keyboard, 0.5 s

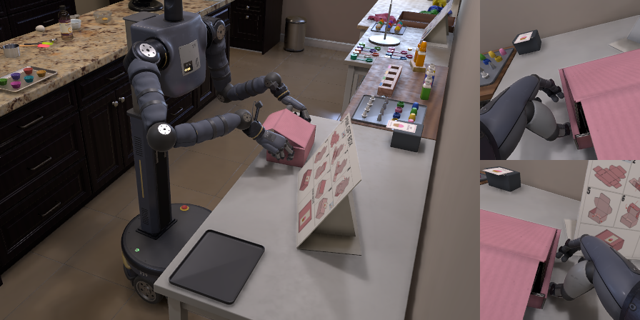R 180 916 1564, 28 90 33, 89 -10 -45, 48, tips 13 15 124, 23 78 125, 6 79 126, -10 40 66, -21 39 60. L 260 918 1794, 1 90 -43, -98 10 19, 48, tips 13 -15 124, 23 -78 125, 6 -79 126, -10 -40 66, -22 -39 60. Base. Camera 964, 1 52 86, 100 -3 0

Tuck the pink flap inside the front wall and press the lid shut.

R> a1 r1 s4 e4 thumb 2 1 0 L> d17 r1 s11 e4 thumb 1 0 1 index 0 0 1
